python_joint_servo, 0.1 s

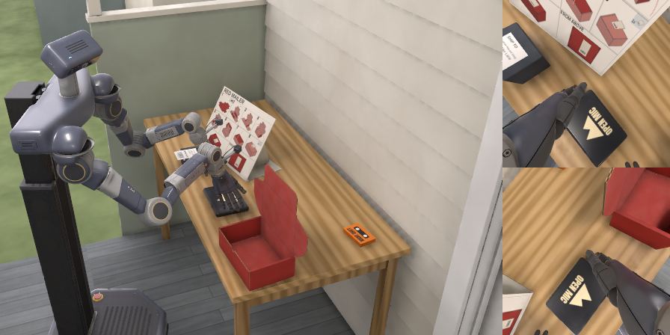R joints -9 51 -45 67 34 -81 120, 538 143 893, -2 78 -63, 46 -55 -70, 29, tips 55 104 74, 27 143 97, 4 153 102, -18 145 97, -40 121 88. L joints 61 34 -65 104 32 -93 122, 505 235 893, 45 -63 -63, -2 -72 70, 30, tips 56 -104 74, 27 -144 97, 4 -153 102, -18 -145 97, -40 -122 85. Torso joints 589. Base. Camera 599 -1661 2085, 1 85 -52, 100 -1 0
right.servo_j([-0.149, 0.886, -0.794, 1.162, 0.588, -1.421, 2.094])
right.gripper.move(0.029)
right.move_thumb(0.055, 0.104, 0.074)
right.move_index(0.027, 0.143, 0.097)
right.move_middle(0.004, 0.153, 0.102)
right.move_ring(-0.018, 0.145, 0.097)
right.move_little(-0.040, 0.121, 0.088)
left.servo_j([1.071, 0.598, -1.141, 1.814, 0.565, -1.618, 2.133])
left.gripper.move(0.030)
left.move_thumb(0.056, -0.104, 0.074)
left.move_index(0.027, -0.144, 0.097)
left.move_middle(0.004, -0.153, 0.102)
left.move_ring(-0.018, -0.145, 0.097)
left.move_little(-0.040, -0.122, 0.085)
torso.move(0.589)
base.move(0.000, 0.000, 0.000)

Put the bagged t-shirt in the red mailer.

right.servo_j([-0.171, 0.844, -0.805, 1.107, 0.560, -1.336, 2.090])
right.move_index(0.026, 0.143, 0.098)
right.move_middle(0.004, 0.154, 0.102)
right.move_little(-0.040, 0.123, 0.085)
left.servo_j([1.091, 0.536, -1.202, 1.763, 0.501, -1.527, 2.119])
left.move_little(-0.040, -0.122, 0.086)
